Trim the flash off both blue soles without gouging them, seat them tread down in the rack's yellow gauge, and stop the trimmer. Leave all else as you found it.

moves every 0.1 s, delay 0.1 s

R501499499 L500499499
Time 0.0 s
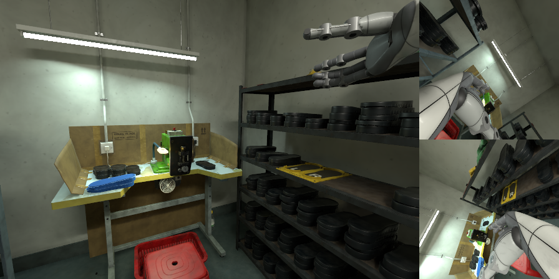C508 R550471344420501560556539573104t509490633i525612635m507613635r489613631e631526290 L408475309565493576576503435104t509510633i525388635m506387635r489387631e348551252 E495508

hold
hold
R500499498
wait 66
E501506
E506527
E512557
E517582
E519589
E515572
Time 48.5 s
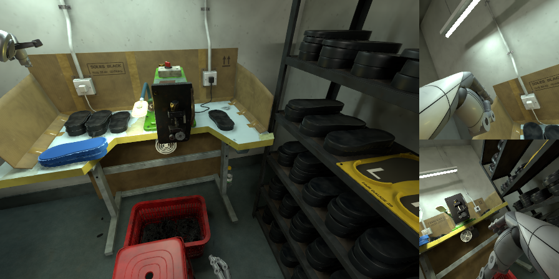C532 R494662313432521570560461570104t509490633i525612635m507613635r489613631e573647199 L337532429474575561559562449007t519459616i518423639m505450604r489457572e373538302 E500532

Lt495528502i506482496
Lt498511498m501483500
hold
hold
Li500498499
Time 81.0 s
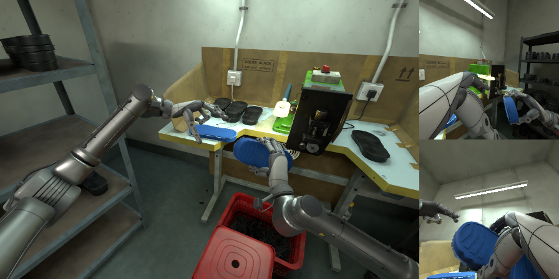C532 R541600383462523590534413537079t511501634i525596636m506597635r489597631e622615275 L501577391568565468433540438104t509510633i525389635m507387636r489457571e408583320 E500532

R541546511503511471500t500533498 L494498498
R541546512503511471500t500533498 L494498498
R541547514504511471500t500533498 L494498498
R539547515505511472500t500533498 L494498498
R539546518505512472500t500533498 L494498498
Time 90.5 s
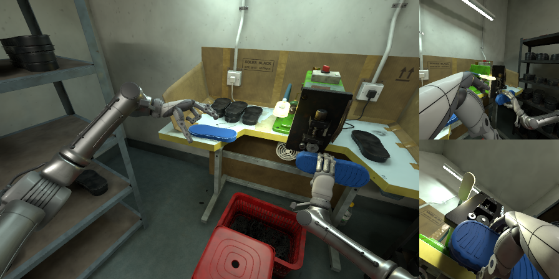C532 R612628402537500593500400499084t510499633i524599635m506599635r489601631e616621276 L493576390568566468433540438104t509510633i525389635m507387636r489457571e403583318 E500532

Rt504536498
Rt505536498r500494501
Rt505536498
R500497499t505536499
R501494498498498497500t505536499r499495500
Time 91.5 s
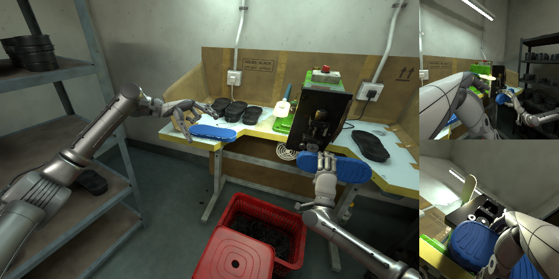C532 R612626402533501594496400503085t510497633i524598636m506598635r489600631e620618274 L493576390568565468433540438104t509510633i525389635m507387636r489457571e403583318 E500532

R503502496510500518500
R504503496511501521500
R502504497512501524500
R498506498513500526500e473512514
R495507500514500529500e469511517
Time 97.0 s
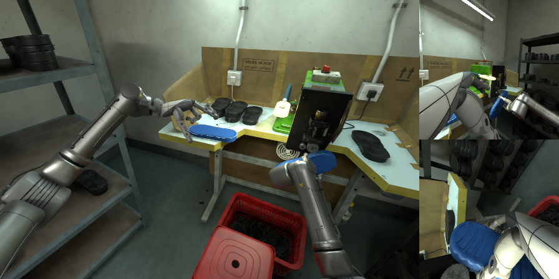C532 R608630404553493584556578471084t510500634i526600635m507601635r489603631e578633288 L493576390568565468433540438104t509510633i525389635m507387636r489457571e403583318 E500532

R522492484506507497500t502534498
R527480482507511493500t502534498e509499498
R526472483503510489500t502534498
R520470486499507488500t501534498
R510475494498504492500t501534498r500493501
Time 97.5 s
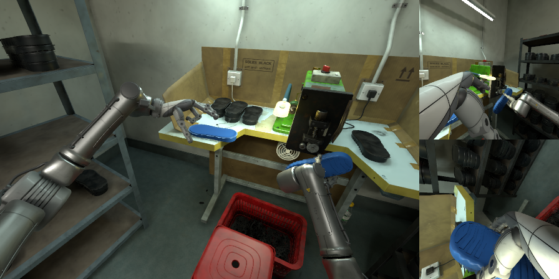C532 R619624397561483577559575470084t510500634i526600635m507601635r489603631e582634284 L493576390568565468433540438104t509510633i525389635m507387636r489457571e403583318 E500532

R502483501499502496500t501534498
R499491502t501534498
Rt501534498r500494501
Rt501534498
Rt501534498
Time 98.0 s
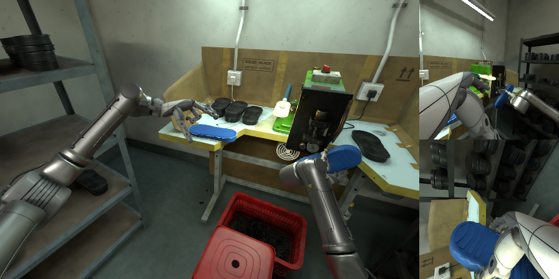C532 R622617396563479575563569466084t510500634i526600635m507601635r489603631e584632286 L493576390568565468433540438104t509510633i525389635m507387636r489457571e403583318 E500532

Rt501534498r500495501
Rt501534498
Rt501534498
Rt501534498
Rt501534498
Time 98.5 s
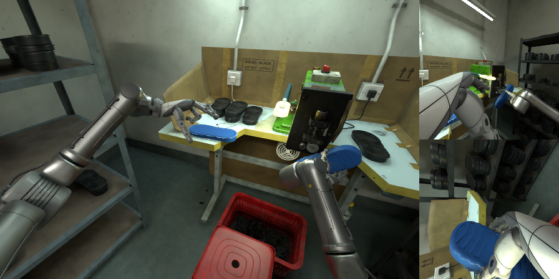C532 R622617396563479575563570466084t510500634i526600635m507601635r489604632e584633286 L493576390568565468433540438104t509510633i525389635m507387636r489457571e403583318 E500532

Rt501534498
Rt501534498
Rt501534498
Rt501534498
Rt502534498i498478499
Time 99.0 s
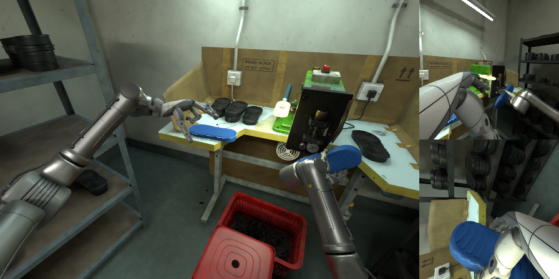C532 R622617396563479575563570466084t510500634i526600635m507601635r489604632e584633286 L493576390568565468433540438104t509510633i525389635m507387636r489457571e403583318 E500532

Rt502534498
Rt502534498
Rt502534498
Rt501534498i498478500r500496500
Rt501534498
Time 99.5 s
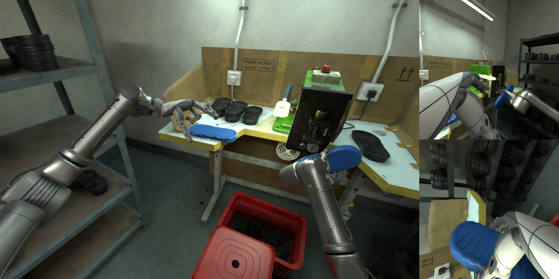C532 R622617396563479575563570466084t510500634i525600635m507601635r489604632e584633286 L493576390568565468433540438104t509510633i525389635m507387636r489457571e403583318 E500532

R498496500t501534498
R495492502t501534498r501495500
R493490502501501500500t501534498
R494491502t501534498r500494501
R498491500500501500500t501534498
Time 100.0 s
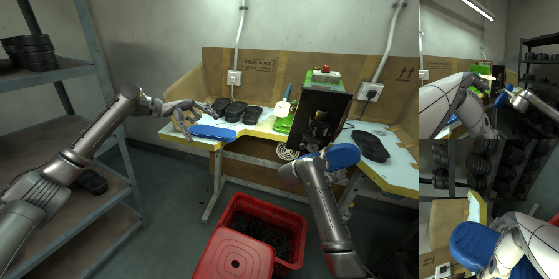C532 R620615396563479575563570466084t510500634i525600635m506601635r489604631e583632287 L493576390568565468433540438104t509510633i525389635m507387636r489457571e403583318 E500532

R502487497499501499500t501534498
R506484494500501498500t501534498r500494501
R507482493500500498500t501533498
R508483493t501533498e510496500
R507485493t501533498r500494501
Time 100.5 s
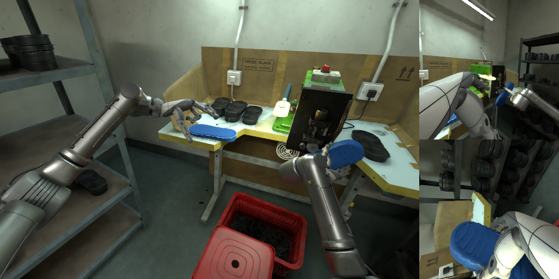C532 R622611395563479574565566463084t510500634i526600635m507601635r489604631e584631287 L493576389568566468433540438104t509510633i525389635m507387636r489457571e403583318 E500532

R507487494503500502500t501533498
R507489494504499503500t501533498
R507490494504499504500t501533498r500495500
R507491494504499505500t501533498
R507491494504499505500t501533498
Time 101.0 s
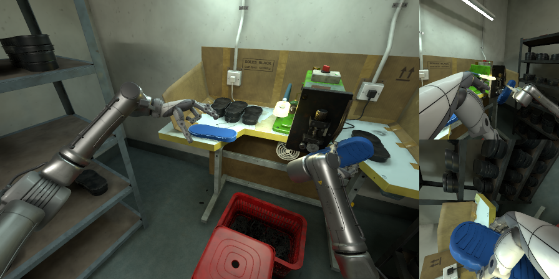C532 R626606392563478575565568465084t510500634i526600635m507601635r490605631e588631285 L493576390568565468433540438104t509510633i525389635m507387636r489457571e403583318 E500532

R506491495504499505500t501533498r499493501
R507492495504499505500t501533498
R507494495505499506500t501533498
R506495495506499507500t501533498
R505496495505499507500t502533498
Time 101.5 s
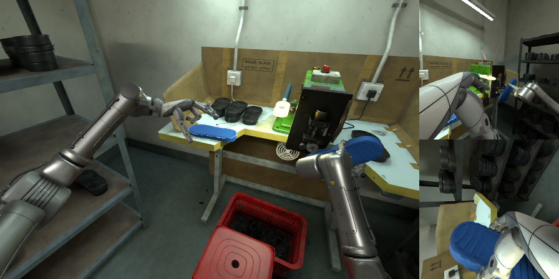C532 R630604390563479575561573469084t510500634i526600635m507601635r489605631e590632284 L493576390568566468433540438104t509510633i525389635m507387636r489457571e403583318 E500532

R506499495504499505500t502533498
R508503495t502533498
R508507495t502533498r500494501
R508508495t502533498
R505505496t502533498
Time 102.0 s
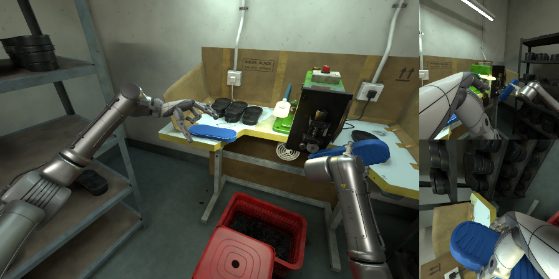C532 R634605388563479575557578474084t510500634i525600635m506601635r489604631e592633281 L493576390568565468433540438104t509510633i525389635m507387636r489457571e403583318 E500532

Rt502533498r500495500
R500499499t502533498
Rt502533498
Rt502533498r500494501
Rt502533498
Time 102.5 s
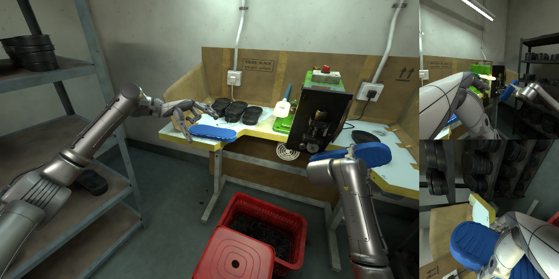C532 R636607387563479575557578474084t510500634i525600635m506601635r489604631e592633280 L493576390568565468433540438104t509510633i525389635m507387636r489457571e403583318 E500532

Rt501533498
Rt501533498r500495500
Rt501533498
Rt501533498
Rt501533498r500494501
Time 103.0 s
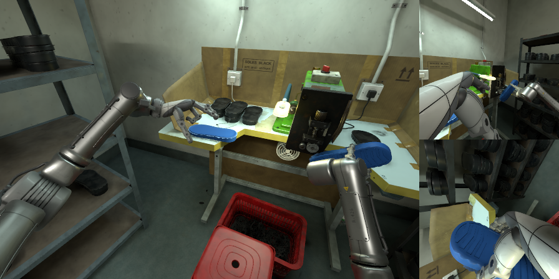C532 R636607387563479575557578474084t510500634i525600635m506601635r489604631e592633280 L493576390568565468433540438104t509510633i525389635m507387636r489457571e403583318 E500532

Rt501533498
Rt501533498
Rt501533498
Rt501533498r501495500
Rt501533498
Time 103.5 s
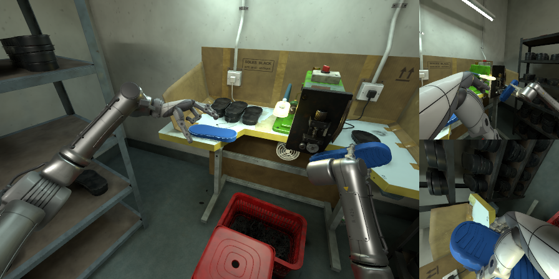C532 R636607387563479575557578474084t510500634i525600635m506601635r489604631e592633280 L493576390568565468433540438104t509510633i525389635m507387636r489457571e403583318 E500532

Rt501533498
Rt501533498r500494501
Rt501533498
Rt501533498
Rt501533498
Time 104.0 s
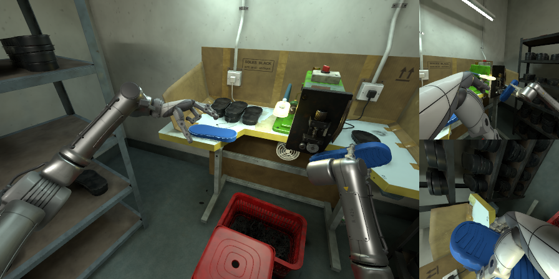C532 R636607387563479575557578474084t510500634i525600635m506601635r489604631e592633280 L493576390568565468433540438104t509510633i525389635m507387636r489457571e403583318 E500532

Rt501533498r500495500
R499499496t501533498
R497501491t501533498 L500499499
R492504483t501533498r500494501e501508486 L501498500
R484505474500498498500t501533498 L502498500500500501500
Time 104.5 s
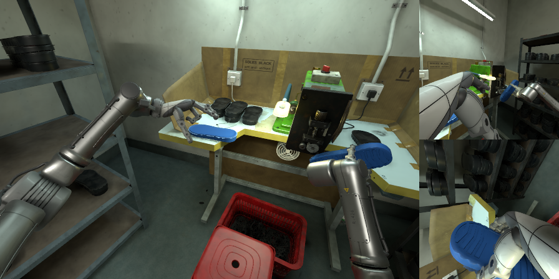C532 R635607386563479575557578474084t510500634i525600635m506601635r489604631e592634279 L493576390568565468433540438104t509510633i525389635m507387636r489457571e403583318 E500532

R472501475501495493500t500533498 L502498500
R456492485502491487500t500533498 L503498500499499501500
R445484494502488483500t500533498r500495500e498508483 L503498501499499501500
R441481498502486481500t500533498e502504487 L503499501
R442480499502486480500t500533498e503503490 L504498501500500502500
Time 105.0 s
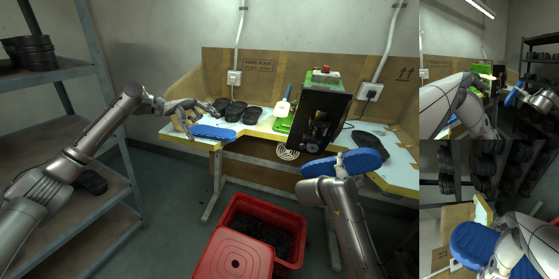C532 R618605377550469581571568482084t510500634i525600635m506601635r489604631e591640267 L495576391568566468432538437104t509510633i525389635m507387636r489457571e405582319 E500532

R443480499502486480500t500533498r501494501e503502493 L504498500
R443480499502486481500t500533498i499478499e504500496 L504498500499499501500
R442480499502485481500t500533498e506498499 L504498501499499501500
R442480499502485481500t500533498i499478500e507496502 L504498501
R443479499502486480500t500533498r500495500e508495506 L504498501500500502500
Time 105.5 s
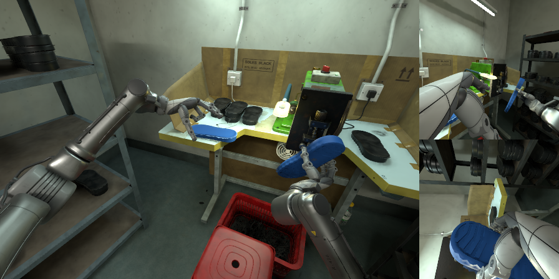C532 R587595377515456588591541504084t510500634i525600635m507601635r489604631e593641264 L497575392566567467432536436104t509510633i525389635m507387636r489457571e406580321 E500532

R443479499502486480500t500533498e508493509 L504498501
R443479500502485481500t500533498e509491513 L504498501499499501500
R443478500502485481500t500533498r500494501e510488517 L503498500499499501500
R443478500502485481500t500533498 L503498500
R443477500502485480500t500533498 L504498501500500501500
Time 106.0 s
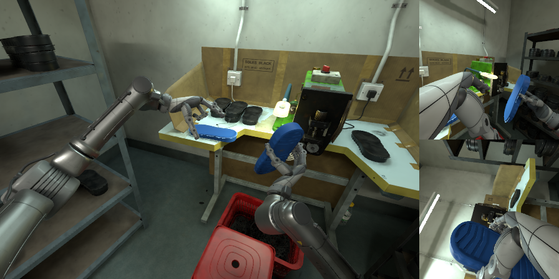C532 R555585377478454586595508529084t510500634i526600635m507601635r489604631e597637268 L499575393565568467432533435104t509510633i525389635m507387636r489457571e408578322 E500532

R443477501502485480500t500533498 L504498501500500502500
R443477501502486481500t500533498r500495500 L504498501499499502500
R443477501502486481500t500533498 L504497500
R451479500502487483500t500533498 L506500497
R466485500501491488500t500533498r500494501 L512503491500500501500
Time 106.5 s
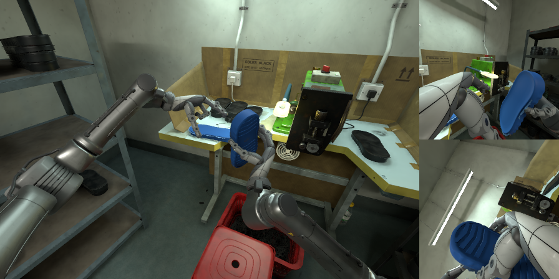C532 R524575377444465575583476551084t510500634i526600635m507601635r489604631e600628282 L501575394564570466431531434104t509510633i525389635m507387636r489457571e410576323 E500532

R482491500501495493500t500533498 L515506487
Rt500533498 L514504487
R499497499500499499500t500533498 L509503490e500503499
Rt500533498r500495500 Le500498501
Rt500533498
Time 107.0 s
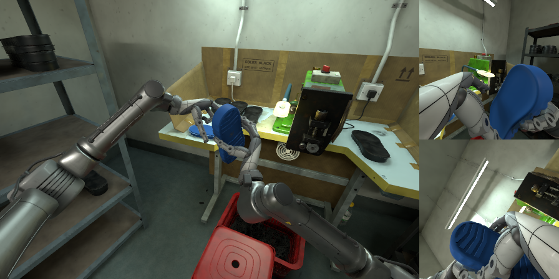C532 R514571377434472569574466557084t510500634i526600635m507601635r489604631e601623289 L507577389563570466431530434104t509510633i525389635m507387636r489457571e410579322 E500532

Rt500533498
Rt500533498r500494501
Rt500533498
Rt500533498
R500499499t500533498r500495500
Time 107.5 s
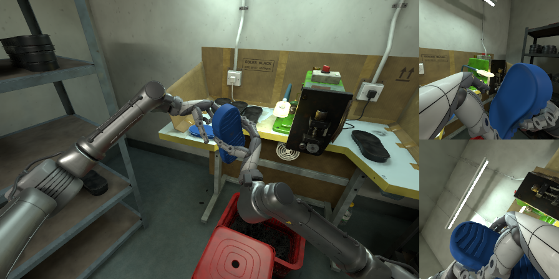C532 R514571377433472569574466558084t510500634i526600635m507601635r489604631e601623289 L507577389563570466431530434104t509510633i525389635m507387636r489457571e410578322 E500532

Rt500533498
Rt500533498
Rt500533498r500494501
Rt500533498
Rt500533498
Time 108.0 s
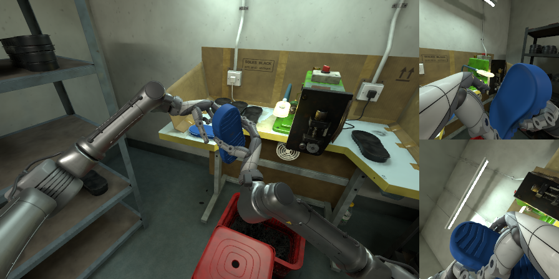C532 R514571377433472569574466558084t510500634i526600635m507601635r489604631e601623289 L507577389563570466431530434104t509510633i525389635m507387636r489457571e410578322 E500532

Rt500533498
Rt500533498r500495500
Rt500533498
Rt500533498
Rt500533498r500494501
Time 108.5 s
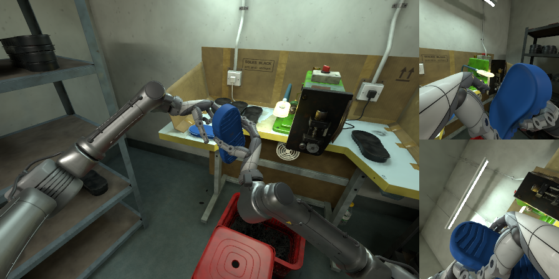C532 R514571377433472569574466558084t510500634i526600635m507601635r489604631e601623289 L507577389563570466431530434104t509510633i525389635m507387636r489457571e410578322 E500532

Rt500533498
Rt500533498
Rt500533498
Rt500533498r500495500
Rt500533498
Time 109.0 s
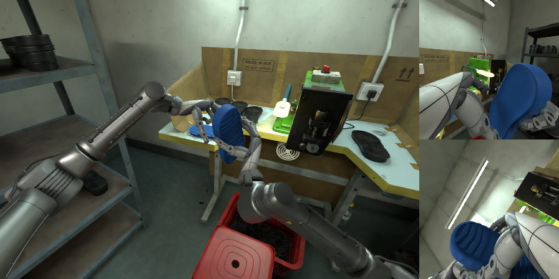C532 R514571377433472569574466558084t510500634i526600635m507601635r489604631e601623289 L507577389563570466431530434104t509510633i525389635m507387636r489457571e410578322 E500532

Rt500533498
Rt500533498r500494501
Rt500533498
Rt500533498
Rt500533498
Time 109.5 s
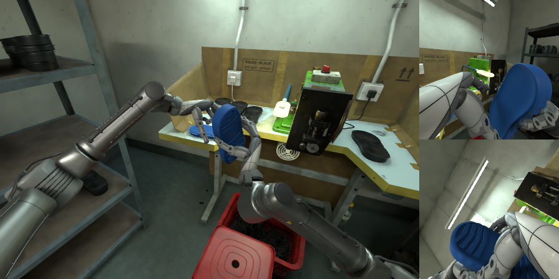C532 R514571377433472569574466558084t510500634i526600635m507601635r489604631e601623289 L507577389563570466431530434104t509510633i525389635m507387636r489457571e410578322 E500532

Rt500533498r500495500 L501499498
Rt500533498 L503500497
Rt500533498 L505502494
Rt500533498r500494501 L507503492
Rt500533498 L509503491
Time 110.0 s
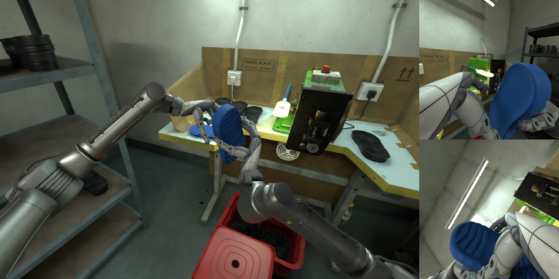C532 R514571377433472569574466558084t510500634i526600635m507601635r489604631e601623289 L508578388563570466431530434104t509510633i525389635m507387636r489457571e410579322 E500532

Rt500533498 L510503490
Rt500533498r500495500 L510503490
Rt500533498 L510504490
Rt500533498 L508503491
Rt500533498r500494501 L507502493
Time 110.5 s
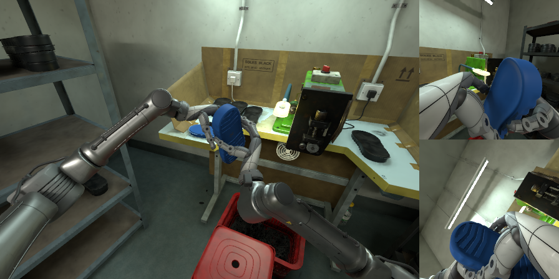C532 R514571377433472569574466558084t510500634i526600635m507601635r489604631e601623289 L513580384563570466431530434104t509510633i525389635m507387636r489457571e410581321 E500532

Rt500533498 L504501495
Rt500533498r500493501 L503501496i502499499
Rt500533498r500494501 L502500497500501501500
Rt500533498 Li503499500
Rt500533498 L501499497i504498499
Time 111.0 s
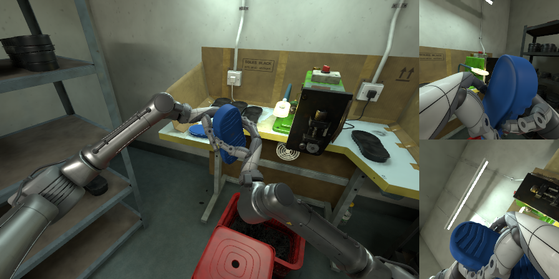C532 R515571377434472570575466557084t510500634i526600635m507601635r490604631e601623289 L515581383563570467432530434104t509510633i524389635m507387636r489457571e410582321 E500532

Rt500533498 L500499497500501500500t500499500
Rt500533498 Lt501493501i502502500m500504500
Rt500533498 Lt501492501i501499500m500505500
Rt500534498
Rt500534498 Lt500500501m500504499
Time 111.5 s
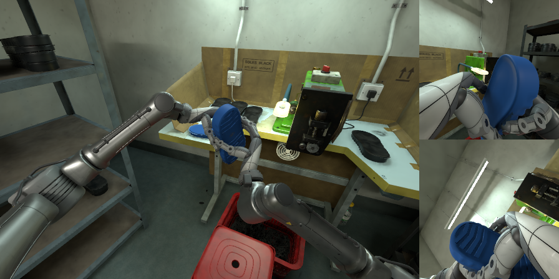C532 R515571377434472570575466557084t510500634i526600635m507601635r490603631e601623289 L515581383563570466431529433098t510505634i524390636m507390636r489457571e410582321 E500532

Rt500534498 L501499498t500499500m500499500
Rt500534498 Lt501481501i501508502m500508500r500500498
Rt500534498 Lt502463499i501517504m500517500r500500497
Rt500534498 Lt502453496i500522504m500524499r500500497
Rt500534498r498495501 Lt502454496r500500497
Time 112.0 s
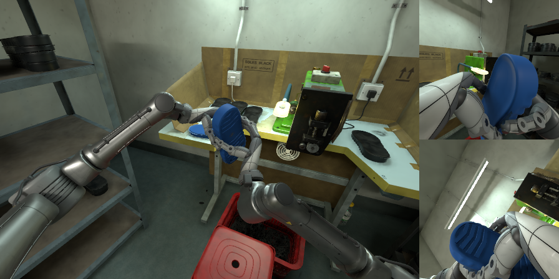C532 R515571377434472569575466557084t510500634i526600635m507601635r490604631e601623289 L515581383563570466431529434094t510502634i524391636m507393635r489457570e410582321 E500532

Rt500534498 Lt502454495m500523499r500500497
Rt500533498 Lt502454495r500500497
Rt501533498 Lt502454495r500500497
Rt501533498 Lt502455495r500499497
Rt501532499i499479500m499487500 Lt502455495r500499497
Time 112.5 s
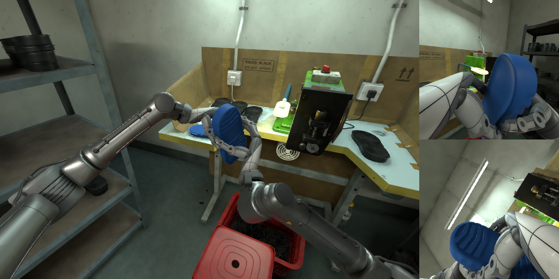C532 R515571377434472570575466557084t510500634i526600635m507601635r490604631e601623289 L515581383563570466431529434091t510500634i524393637m507393635r489457565e410582321 E500532

Rt500515501i499490501m500494500r499498500 Lt502455495r500499497
Rt500499500i500501500m501500500r500501500 Lt502454495r500499498
Rm500501500 Lt502454495
Ri500501500r500501500 Lt502454495i500518503r500498499
Rt500501500i500501500m500501500r500501500 Lt502454495
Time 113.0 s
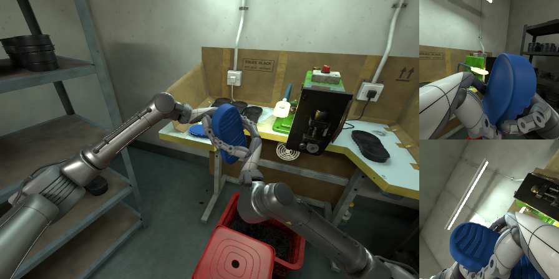C532 R515571377434472570575466557088t510497633i526601635m507602635r490605631e601623289 L515581383563570466431529434091t510500634i524393637m507393635r489455561e410582321 E500532

Rt500499500i500501500m500501500r499502500 Lt502454495
Rt499496500i500505500m500505500r499505500 Lt502455495
Rt499493500i499509500m500509500r498510500 Lt502455495m500519499
Rt499492499i499510499m500511499r498514497 Lt501455495
Rt499492497i499509497m500510497r497517494 Lt501455495i499519503
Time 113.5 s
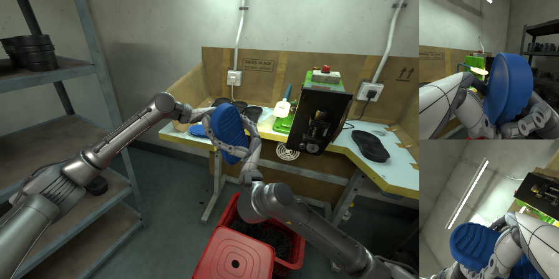C532 R514571377434472569574466557099t509493633i526608635m507608635r491610631e601623289 L515581383563570466431529434089t510500634i525393636m507396636r489453560e410582321 E500532

Rt499491495i500508495m500510495r498514492 Lt501455495
Rt499489494i500510494m500509494r500508493 Lt502455495
Rt499493496m500506496r501502497 Lt502455495
Rr501498500 Lt502455495
Rr500497502 Lt502455495
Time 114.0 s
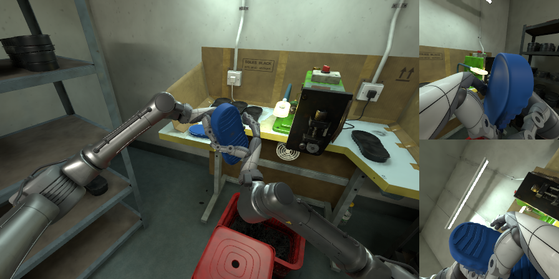C532 R514571377433472569574466558104t508480627i525622629m507623629r488628622e601623289 L515581382563570466431530434089t510500634i526393637m507396636r489453560e410582321 E500532

Rr500497502 Lt502455495
Lt502454495
Lt502454495
R503500496 Lt502454495i498518503
R507502491 Lt502454495
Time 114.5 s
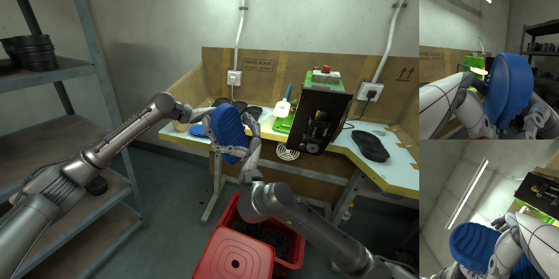C532 R514571377433472569574466558104t508479627i525624628m507624628r489625624e601623289 L515581382563570466431530434089t510500634i526393637m507396636r489453560e410582321 E500532

R513505484501500499500 Lt502454495
R519509478503501497500 Lt502455495
R515509481508503491500 L499503498500501502500t502455495
R503508490514506483500e509502489 L497510498500502505500t502455495
R493508496517509478500e500502498 L495516498500502507500t502455495
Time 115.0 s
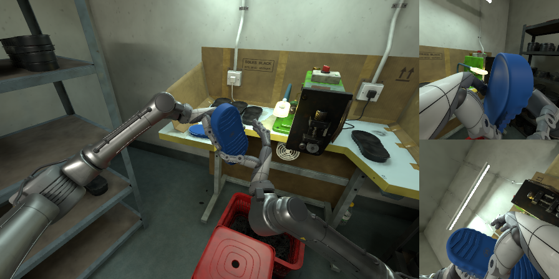C532 R521575370433472569573459554104t508479627i525624628m507624628r489624624e608624280 L515582382562571465430529435089t510500634i526393636m507396636r489453560e410582322 E500532

R490508497518511477500e496503499 L493519498499503509500t502455495
R491508493517513478500e496504498 L493520497499503509500t502455495m500519499
R491510490517514478500 L494520497500503510500t502454495
R492513488516514478500 L493522497500503510500t502454495
R492516486515515478500 L493522497499504510500t502454495i497518503
